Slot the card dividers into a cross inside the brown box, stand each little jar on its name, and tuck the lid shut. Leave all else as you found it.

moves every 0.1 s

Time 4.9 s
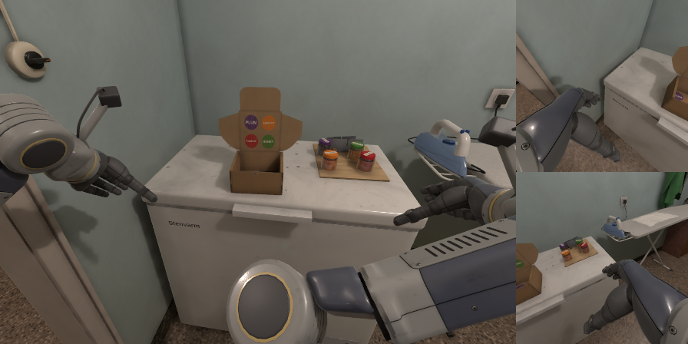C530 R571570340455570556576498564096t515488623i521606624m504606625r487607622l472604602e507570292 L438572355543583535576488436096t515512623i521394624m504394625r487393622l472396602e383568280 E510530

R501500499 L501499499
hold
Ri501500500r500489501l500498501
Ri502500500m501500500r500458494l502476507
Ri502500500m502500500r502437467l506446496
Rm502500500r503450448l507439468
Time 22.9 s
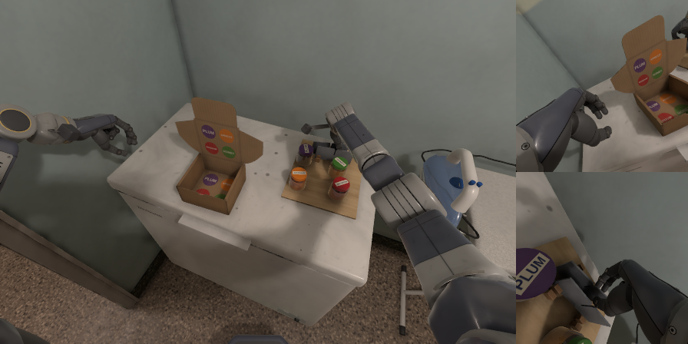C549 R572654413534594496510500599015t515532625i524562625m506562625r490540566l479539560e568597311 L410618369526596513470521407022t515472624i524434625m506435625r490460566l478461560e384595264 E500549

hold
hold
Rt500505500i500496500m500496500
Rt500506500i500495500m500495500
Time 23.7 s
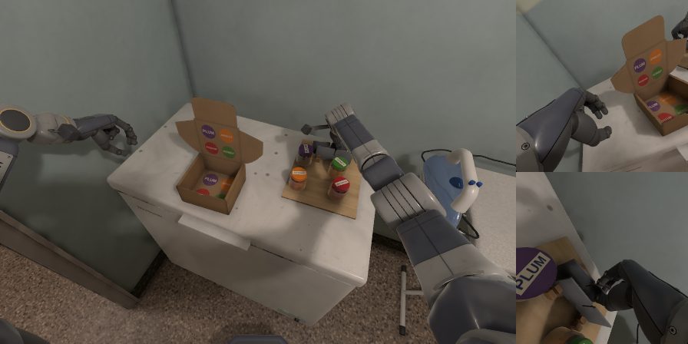C549 R572655413534594496510500599001t515539625i524555626m506554626r490540566l479539560e568597312 L410618369526596513470521407022t515472624i524434625m506435625r490460566l478461560e384595264 E500549

Rt500505498i499498499m500498499r500500499l500500499
Rt501513494i498495497m500495496r500500497l500500498
Rt502520491i498492496m499492495l501500497
Rt502520491i498491496m499491495r500500497
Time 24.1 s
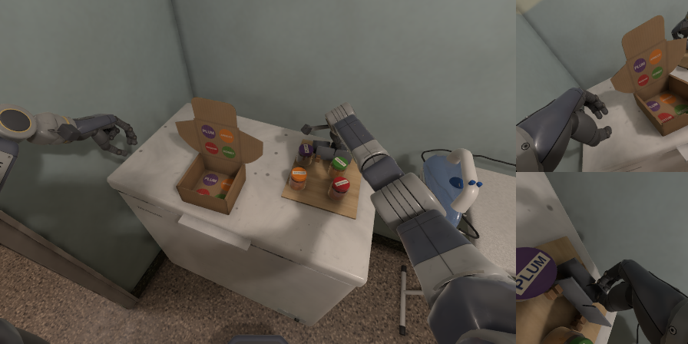C549 R572655413534594496510500599000t515541624i524554625m506554625r490540564l479539558e568597312 L410618369526596513470521407022t515472624i524434625m506435625r490460566l478461560e384595264 E500549

Rt502519492r500500497l501501497
Rr500500497
Rr500500497l501501498
Rr500500497l500500498
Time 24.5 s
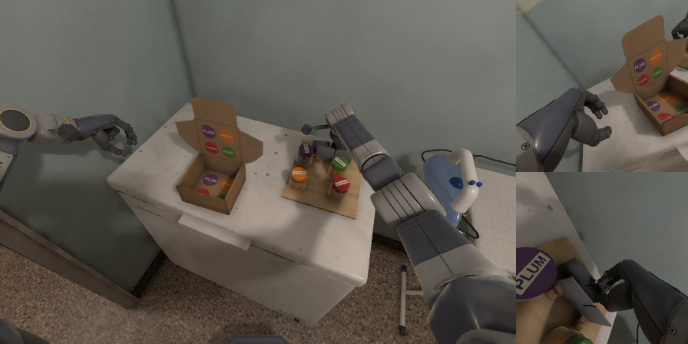C549 R572655413534594496510500599000t515541624i523554625m506554625r490540560l479540555e568597312 L410618369526596513470521407022t515472624i524434625m506435625r490460566l478461560e384595264 E500549

hold
Rr500501497l500500498
hold
R501498498
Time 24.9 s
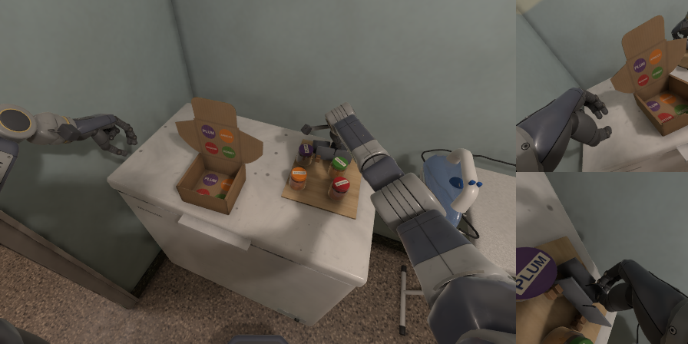C549 R572655413534594496510500599000t515541624i523554625m506554625r491541557l479540552e568597312 L410618369526596513470521407022t515472624i524434625m506435625r490460566l478461560e384595264 E500549

R501493498r499501499l500501499
R501487498
R500478498
R500471498r500501499l500501499
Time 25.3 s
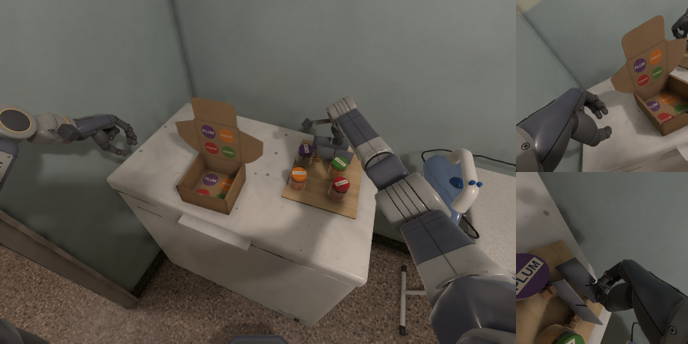C549 R572648413534594497510500599000t515541624i523554625m506554625r490542557l478541552e569596311 L410618369526596513470521407022t515472624i524434625m506435625r490460566l478461560e384595264 E500549

R499468496500499500500
R495469493500497500500
R485477485500494500500e513505494
R474486476500490500500
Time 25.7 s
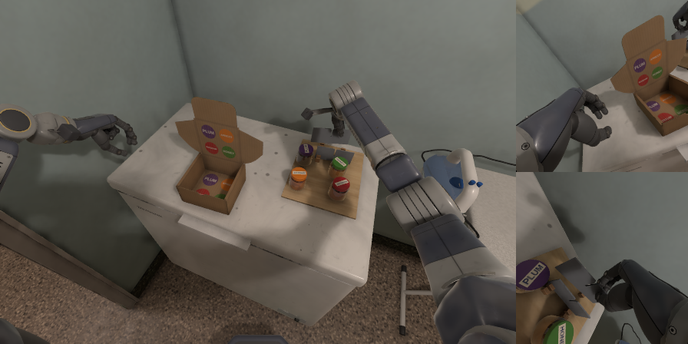C549 R567636408534594499503500600000t515541624i523554625m506554625r490542556l478542551e575597310 L410618369526596513470521407022t515472624i524434625m506435625r490460566l478461560e384595264 E500549

R467493469500487500500
R462496465499485500500
R460498464499484500500
R460499464500483500500
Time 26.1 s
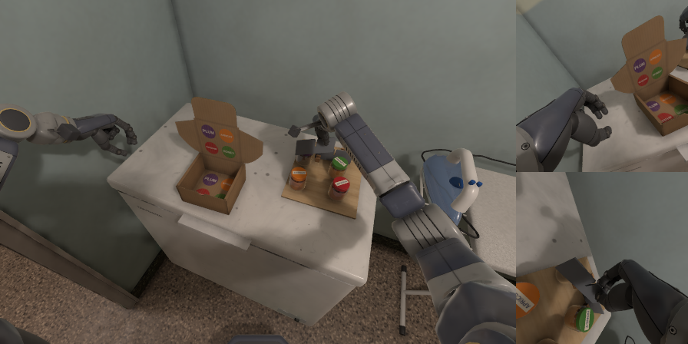C549 R550634394534594508480499598000t515541624i523554625m506554625r490542556l478542551e579607302 L410617369526596513470521407022t515472624i524434625m506435625r490460566l478461560e384595264 E500549

R460499464500483500500
R460498464499484500500
R460498464499484500500e499509491
R460499464499484500500e499508492
